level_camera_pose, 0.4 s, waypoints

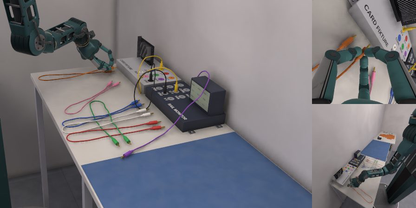R -160 632 1591, 68 69 24, 61 -36 -70, 9, tips 0 -14 152, 8 5 150, -12 7 152. Base. Camera 677, 3 45 89, 100 -6 0
R460658648568569524561464430009t500500500i500500500m500500500 B500500500

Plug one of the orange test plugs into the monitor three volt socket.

R468652652565569531569464437006t500502499m502499499
